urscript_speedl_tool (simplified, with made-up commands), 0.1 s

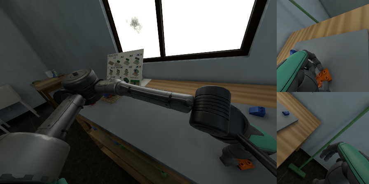R 483 123 -136, 0 100 0, 47 0 88, 54, tips 15 12 124, 24 81 126, 7 81 125, -10 40 66, -21 39 59. L 197 323 113, 0 100 0, -100 0 -10, 16, tips 17 -22 108, 17 -64 109, 6 -44 63, -9 -41 57, -21 -40 52. Base. Head 35 12. Camera 343, -11 50 86, 97 22 0

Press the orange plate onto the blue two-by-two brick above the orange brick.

right: speedl(in_tool([0.000, 0.000, 0.000, 0.00, 0.00, 0.00]), a=5)
right: rq_move(110)
right: set_thumb([0.000, 0.000, 0.000])
right: set_index([0.000, 0.000, 0.000])
right: set_middle([0.000, 0.000, 0.000])
right: set_ring([0.000, 0.000, 0.000])
right: set_little([0.000, 0.000, 0.000])
left: speedl(in_tool([0.000, 0.000, 0.000, 0.00, 0.00, 0.00]), a=5)
left: rq_move(252)
left: set_thumb([0.000, 0.000, 0.000])
left: set_index([0.000, 0.000, 0.000])
left: set_middle([0.000, 0.000, 0.000])
left: set_ring([0.000, 0.000, 0.000])
left: set_little([0.000, 0.000, 0.000])
set_base([0.000, 0.000, 0.00])
set_head([0.00, 0.00])
